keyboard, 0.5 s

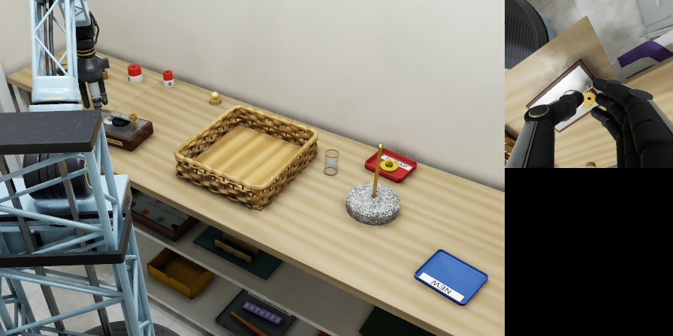R -549 970 1666, 0 100 0, -37 0 93, 19, tips 0 -21 175, 30 15 176, 0 21 178, -30 15 177. Base. Camera 1887, -1 60 80, 100 2 0

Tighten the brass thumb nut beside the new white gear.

> e52 x15
